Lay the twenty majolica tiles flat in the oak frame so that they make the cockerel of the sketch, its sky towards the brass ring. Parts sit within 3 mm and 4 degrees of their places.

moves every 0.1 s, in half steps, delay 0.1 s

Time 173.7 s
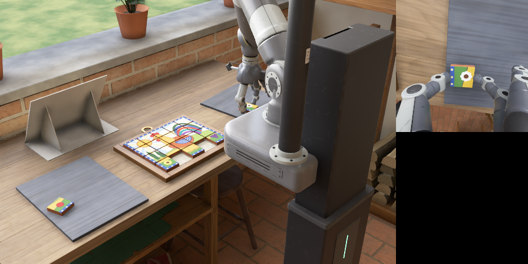C530 R548712681500600501558500582050t500462675i530611668m500536678r470613666e532569617

R459476441498472499500i500493504r500492505
R443488419498462499500i500493504r500492505
R434496403500456500500i500494503r500492505
R432500396500452500500i500494503r500492505
R432500396498452499500
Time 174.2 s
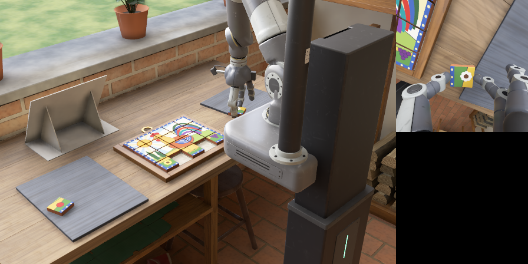C530 R533709659500600501524499597050t500462676i530602673m500536678r470601674e530558603

R429500398498452499500i500495503r500496502
R428500397498452499500
R430500396498452499500
R431500398498454499500
R431500398498454499500r500499500
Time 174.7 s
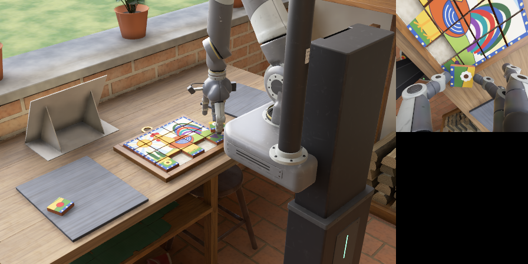C530 R515709633500600501482499598050t500462676i530597676m500535678r470597676e526552591

R429502398498452499500
R433506401499454502500
R438510405499456502500i500500499m500488498r500498500
R446514418498462499500
R454516431498470499500
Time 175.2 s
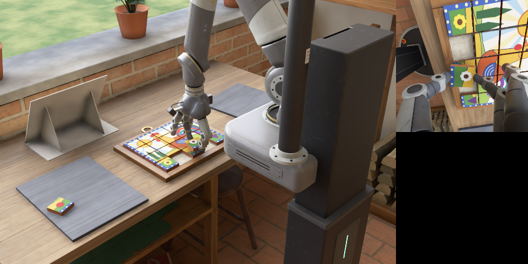C530 R496711606500600501442499581050t500462676i530596676m500536678r470595676e519549578

R464514450497478501500i500498501
R478510467499484502500
R489506483499492502500
R494502492500496500500
hold
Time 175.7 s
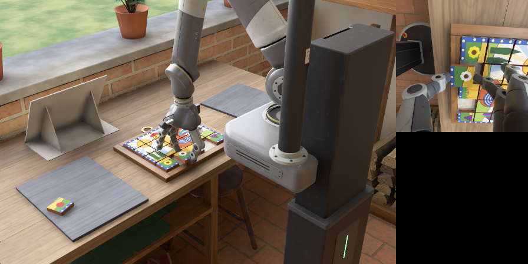C530 R489714595500600500430500571050t500462676i530595676m500536678r470594676e513551574

hold
hold
hold
hold
R500506500
R500512500
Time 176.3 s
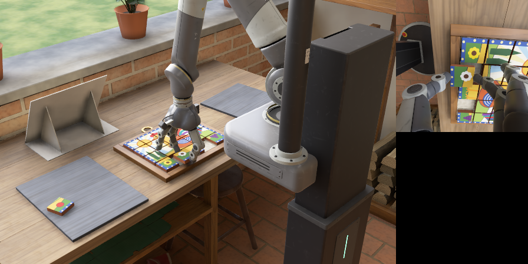C530 R489714595500600501429500570050t500462676i530594677m500536678r470594676e513551573

R500514500
R500512500t500506499m500491498
R503508499t500502500m500497500
R503506499499500502500t500499500m500501500
R500500500509500510500t500498500m500502500
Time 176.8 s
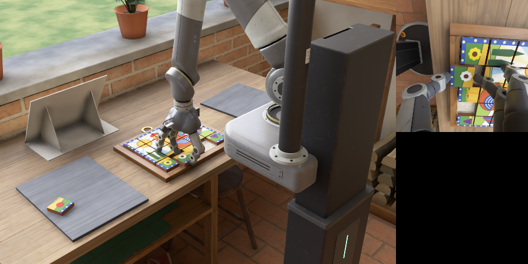C530 R489717595499600501429499570051t500462676i530595676m500536678r470595676e511553575

R499494502518500517500t500497500m500503500
R494492504513500513500t500497500i500502499m500503500r500501499
R487496514i500505497r500505498
R480500521t500498500i500507497r500507497
R481500519
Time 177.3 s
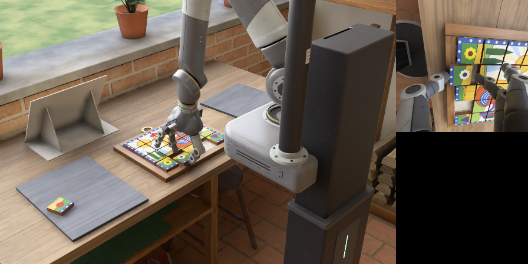C530 R487716597490599510430486570058t500458676i530596676m500539678r470596675e513552574

R485498514
R490500511t500506499
Rt500509499
Rt500511499
Rt500513499
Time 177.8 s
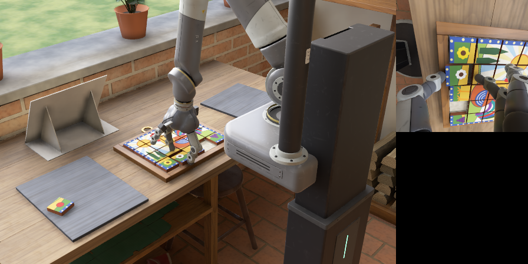C530 R485716599491599509430488570066t500450676i530602673m500540678r470601673e512553575

Rt500514498
Rt500516498
Rt500517498
Rt500518498
Rt500518497
Rt500519497
Rt500520497
Rt500521497
Rt500521496
Rt500522496
R490488509
R491478508t500523496
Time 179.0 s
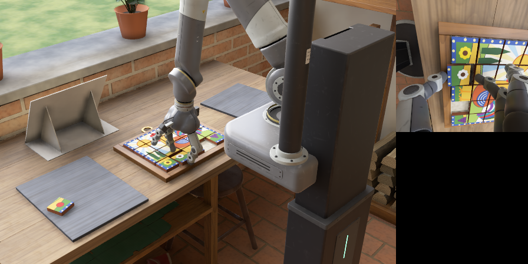C530 R486716599492599508430488570063t500454676i530602673m500540678r470601673e512553575

R494470504500496500500t500519496
R497474501496488494500t500505499i500501499r500502499
R497480503492470491500t500499500
R499486502493448489500t500495501
R502492501493428489500t500490502i500504498r500503498e507502517
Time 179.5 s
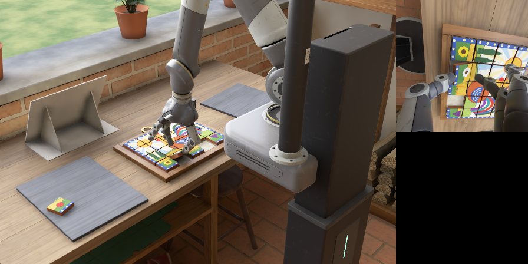C530 R485710600494600504418493558046t500471673i530602673m500540678r470602672e518549574

R501498498496414488500t500488502i500512492r500512493e502504520
R501500498498410493500i500516489r500514491
R503500499499408497500t500494501i500515489r500513491
R503500499500406500500i500511492r500511492
R503500499500408500500i500507495r500508494
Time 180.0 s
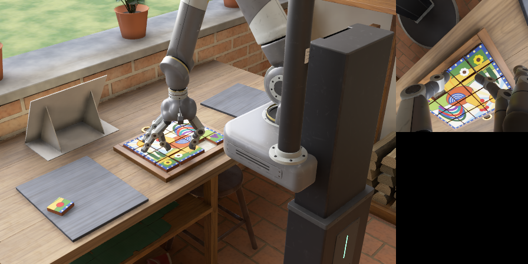C530 R485709599500600500401500486057t500460675i530617663m500540678r470616664e520549579

R503500499500408500500t500499500r500505496
R503500499500408500500i500501499r500502498
R503500497500408500500
R501500496500408500500i500502498
R501500498500408500500
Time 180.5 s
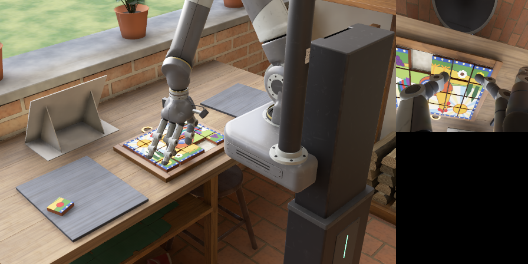C530 R486709598500600500459500409059t500458676i530623659m500540678r470624657e526550587

R503502499500408500500e511504518
R503504499500412500500i500503497
R501504498500416500500
R503506499500426500500
R503508499500438500500
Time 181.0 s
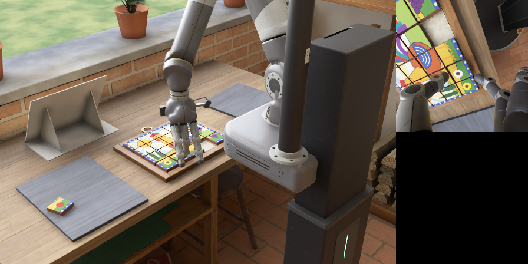C530 R486710598500600500542500409059t500458676i530622659m500540678r470624657e529552593

R500508500500454500500
R498506499500468500500
R500504500500482500500
R502504501502494501500
R503508499507500504500
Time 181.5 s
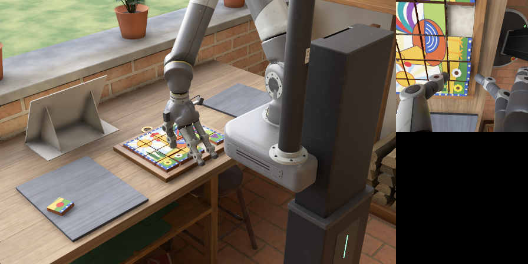C530 R486711598500600500570500429059t500458676i530622659m500540678r470624657e529553596

R501514498511500510500
R499514497508500509500
R497508501e488502492
R492502512e499506508
R483500518e503508516
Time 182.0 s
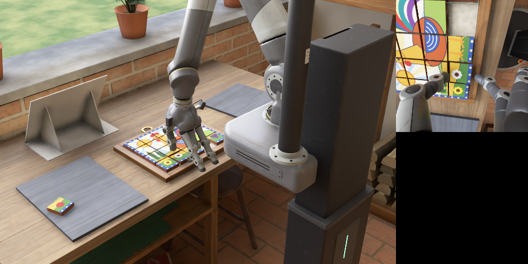C530 R486714598495600505570508429059t500458676i530622659m500540678r470625657e524553591

R485500514e502506513
R490500509e501504509
Re501502503
hold
R503494497
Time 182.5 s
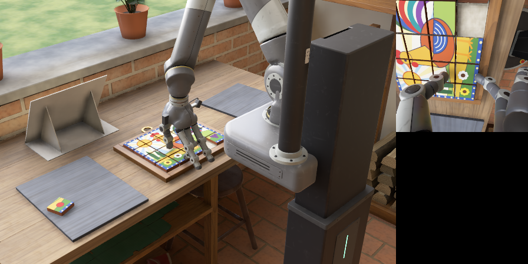C530 R483714601495600505570507429059t500458676i530622659m500540678r470625657e524554593

R504488495
R506480494
R509474492
R506482494
R503494497500500500500
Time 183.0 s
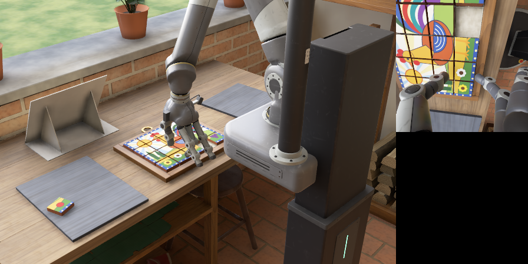C530 R484710600495600506570508429059t500458676i530622659m500540678r470625657e529551591

hold
hold
hold
R494498498499504497500t500498500m500501500
R487498494497510497500
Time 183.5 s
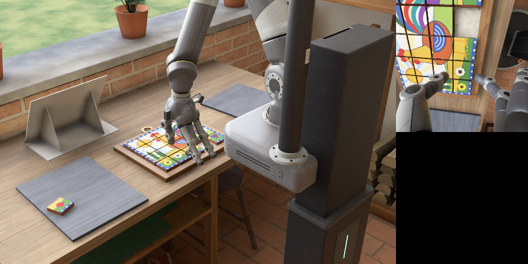C530 R485709599495600506570508429059t500458676i530622659m500540678r470625657e529551591

R471498480495526496500
R455498465493544496500
R438500453493558496500
R425500447494568498500
R420500443496574499500
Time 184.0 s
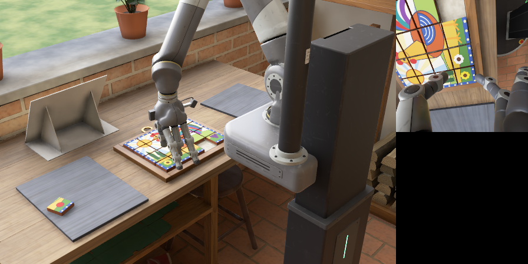C530 R473709591500600501537501407061t500457676i530622659m500541678r470625657e520554589

R421500441498576499500
R421500441500574500500
R421500441502574501500
R422500444501574503500
R423500442499576502500
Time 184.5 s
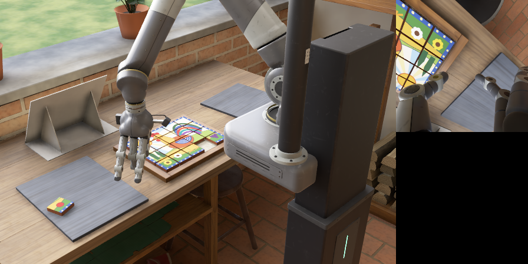C530 R453709576501600500472501404061t500456676i530622659m500541678r470625657e507558579

R423498442499576502500
R423500442500574500500
R420500443500574500500
R420500443499574502500
R423500442501574503500
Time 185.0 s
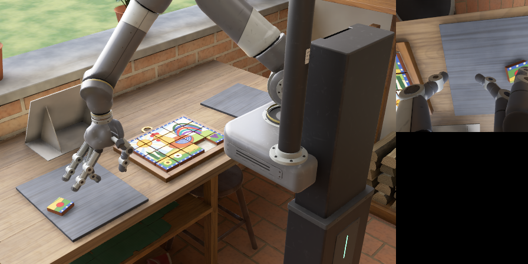C530 R430709560501600500415501448061t500456676i530622659m500541678r470625657e494565564

R423502442501572503500
R424504444499570502500
R429508448499568502500
R439510456501560503500
R448512461501548503500
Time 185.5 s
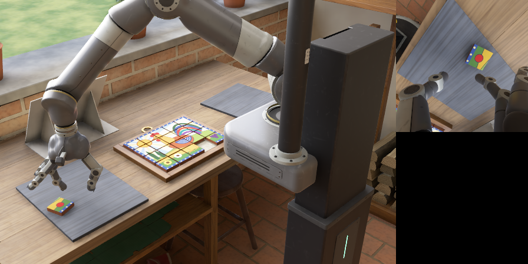C530 R407711544501600500402501521061t500456676i530622659m500541678r470625657e481578545

R461510472499536502500
R474508483499524502500
R486504491499512502500
R495502496499504502500
R500502500500502500500
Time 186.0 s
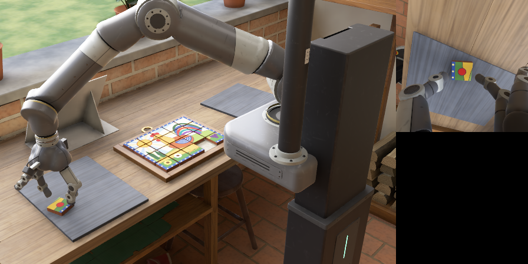C530 R399713538500600500411500545061t500456676i530622659m500541678r470625657e478584541

hold
hold
hold
R500510500
R501522498
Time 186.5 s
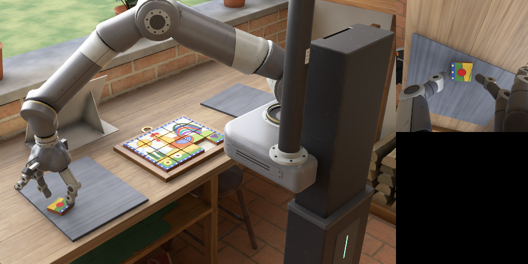C530 R399713538500600500411500546061t500456676i530622659m500541678r470625657e478584541

R501526498
R500522500t500504500i500503498m500495500
R501516503t500505500
R499508502m500494500
R500504500t500505500m500494500
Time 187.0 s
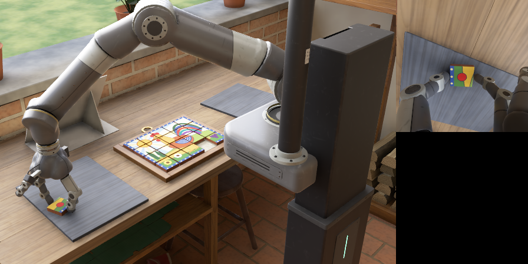C530 R399719538501600500411500546054t500460676i530624657m500537678r470625657e476588541

Rt500499500m500494500
Rt500501500m500498499
Rt500504499i500498502m500493498r500498502
R503500499t500507499i500493506m500489497r500493506
R503488499t500508498i500493506m500487497r500493506
R502476501i500492506r500492506
